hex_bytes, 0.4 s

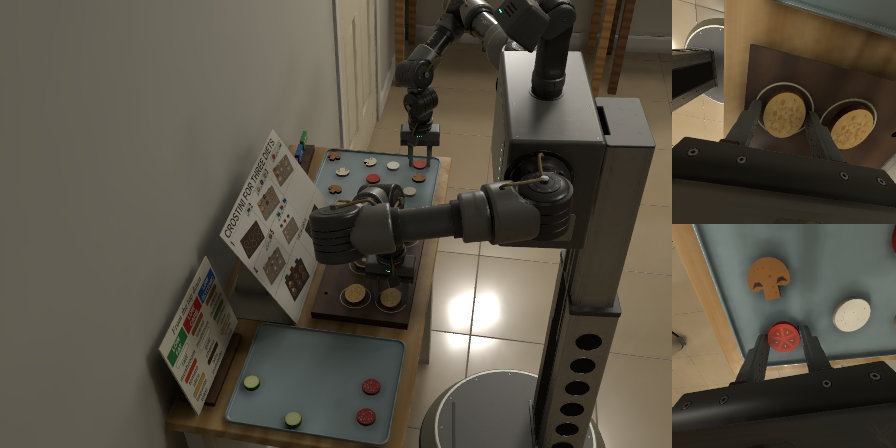R 176 1328 1820, 1 100 1, -99 1 11, 39. L 61 1309 1261, 0 100 -1, -98 0 21, 56. Base. Camera 1346, -3 65 76, 100 5 0

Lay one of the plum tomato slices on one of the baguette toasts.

8B38286837F5808837A788E485A6D38008008009F5800800800
